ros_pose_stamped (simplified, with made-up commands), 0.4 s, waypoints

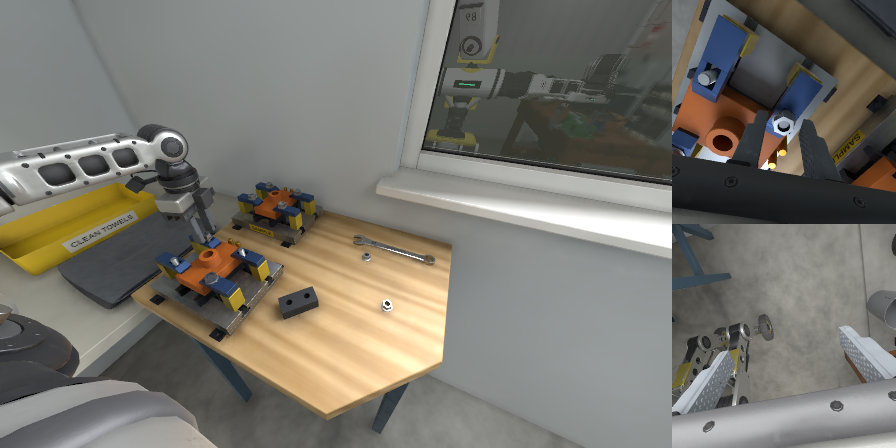R 269 -419 206, 0 0 -100, -7 -100 0, 110. L 354 499 112, 0 0 -100, 94 34 0, 34. Base. Camera 118 37 455, 71 34 -61, 43 -90 0
right_pose: {position: {x: 0.2692, y: -0.4191, z: 0.2056}, orientation: {x: -0.999, y: 0.037, z: -0.002, w: 0.001}}
right_gripper: {position: 0.1100}
left_pose: {position: {x: 0.3537, y: 0.4988, z: 0.1118}, orientation: {x: -0.572, y: -0.820, z: 0.001, w: 0.002}}
left_gripper: {position: 0.0341}
base: {forward: 0.0000, left: 0.0000, turn_left: 0.000}

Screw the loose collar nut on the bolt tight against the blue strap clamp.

right_pose: {position: {x: 0.2687, y: -0.4187, z: 0.2052}, orientation: {x: -0.999, y: 0.037, z: -0.002, w: 0.001}}
left_pose: {position: {x: 0.3534, y: 0.4985, z: 0.1115}, orientation: {x: -0.496, y: -0.869, z: 0.001, w: 0.002}}
left_gripper: {position: 0.0001}
